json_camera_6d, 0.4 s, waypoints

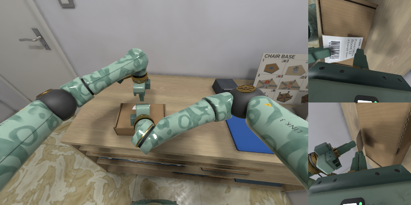R -61 31 518, -19 -32 93, -1 95 32, 0. L -62 -20 587, 0 67 75, 3 -75 66, 0. Base. Head 0 48. Camera 565, 0 -67 -74
{"right": {"position": [-0.061, 0.031, 0.518], "rotation": [0.981, -0.051, 0.187, -0.012, 0.947, 0.322], "gripper": 0.000}, "left": {"position": [-0.062, -0.020, 0.587], "rotation": [-1.000, -0.021, 0.022, 0.030, -0.746, 0.665], "gripper": 0.000}, "base": [0.000, 0.000, 0.000], "head": [0.001, 0.836]}

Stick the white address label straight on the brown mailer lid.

{"right": {"position": [-0.064, 0.061, 0.529], "rotation": [0.982, -0.045, 0.181, -0.016, 0.947, 0.322], "gripper": 0.000}, "left": {"position": [-0.062, -0.010, 0.593], "rotation": [-1.000, -0.021, 0.022, 0.030, -0.746, 0.665], "gripper": 0.000}, "base": [0.000, 0.000, 0.000], "head": [0.000, 0.836]}
